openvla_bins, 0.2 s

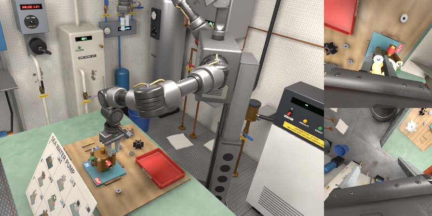R -221 -490 1522, -7 86 51, -9 50 -86, 110. L -222 199 1165, -7 86 51, -69 33 -64, 30. Base. Camera 909, 7 -86 -51

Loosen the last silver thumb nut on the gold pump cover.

128 128 128 128 128 128 255 128 128 128 122 207 174 70 128 128 128
